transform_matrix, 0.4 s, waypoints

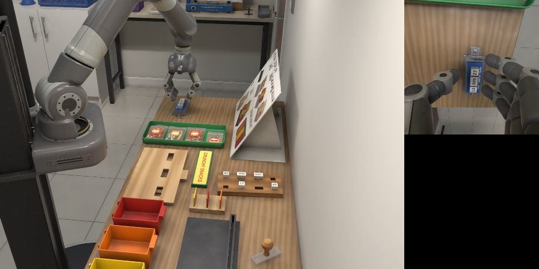R 493 364 879, -4 2 -100, -92 39 4, 38, tips 0 -31 176, 30 29 178, 0 30 178, -30 29 178. Camera 151 -1138 1603, 24 83 -51, 96 -27 0
matrix: -0.387 -0.921 -0.038 0.493 -0.922 0.386 0.022 0.364 -0.006 0.044 -0.999 0.879; gripper: 0.038; thumb: 0.000 -0.031 0.176; index: 0.030 0.029 0.178; middle: 0.000 0.030 0.178; ring: -0.030 0.029 0.178

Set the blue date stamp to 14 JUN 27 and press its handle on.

matrix: -0.544 -0.839 -0.028 0.497 -0.839 0.544 0.025 0.218 -0.005 0.037 -0.999 0.895
